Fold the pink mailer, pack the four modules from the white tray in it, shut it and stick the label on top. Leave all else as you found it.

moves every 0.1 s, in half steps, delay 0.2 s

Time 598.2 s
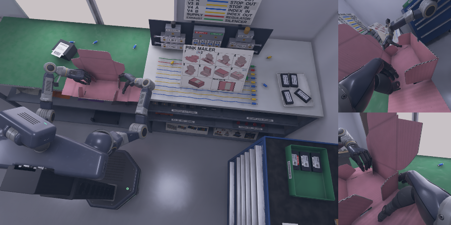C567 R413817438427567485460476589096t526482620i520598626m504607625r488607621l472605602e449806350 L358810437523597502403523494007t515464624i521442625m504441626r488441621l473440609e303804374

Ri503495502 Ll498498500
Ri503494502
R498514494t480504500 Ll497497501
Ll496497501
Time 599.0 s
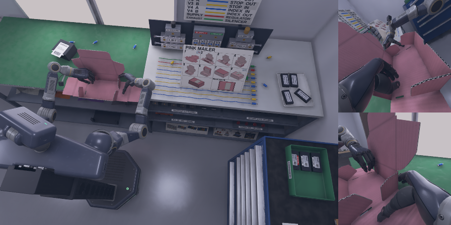C567 R413817438427567486461476589096t527481620i520599626m504607625r488607621l472605602e449806350 L362810439521598503403521491007t515464624i521442625m504441626r488441621l474439609e305803376

Rt484505501i502494502 L479452472l497499500
L474446477l498500500
Rt484506501i500495501 L472444483l501501500
Rt485507501 L470444487l503502500
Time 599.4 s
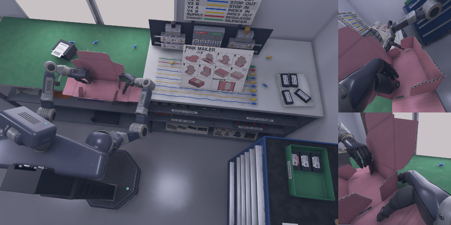C567 R413817438427567485460476588096t528481619i522598626m504607625r488607621l472605602e449806350 L359802435521598502403521491007t515464624i521442625m504441626r488441621l470437609e304803376

Ri500497500 L466456489494492500500t500503500i500497500m500498499r500497500l503499500
Rt485508502i500498500 L460474491488482496500
Rt485509502 L458488491484474492500t500505500i500494500m500495500r500495500l500495500
Rt485510503i499496501 L456492491484470490500t500504500
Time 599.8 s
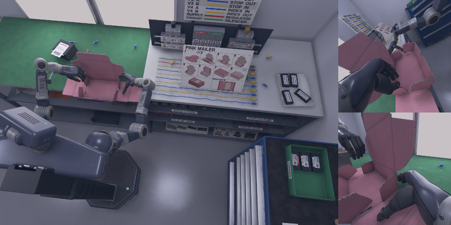C567 R413817438428567485459476588096t528481619i522598626m504607625r488607621l472605602e449806350 L352792432521598501403521486010t515466624i521441625m504441625r488440621l472438609e302800378

Rt485511503 L456492491484470490500t500506500i500494500m500494500r500494500l500495500
Rt485512503 L456492491484472492500m500496500r500496500e476510482
Rt486512504 L456490491482472492500t500506500i500495500m500494500r500494500l500495500e472508483
Rt486513504 L456492491482470492500m500496500l500496500e474508481
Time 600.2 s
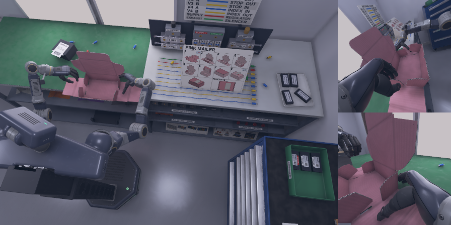C567 R413817438428567485459476588096t528482620i521599626m504607625r488607621l472605602e449806350 L343790430529596494411525462021t515471624i521435625m504435625r488434621l472432609e299803375

Rt486514504 L456492489484470492500t500506500i500495500m500495500r500495500l500494500e476508480
Rt486515504 L456492489484472492500e476508480
L462494487484472486500t500504500i500495500m500496500r500496500l500496500e482512476
Rt486516504 L470500483486474480500i500497500
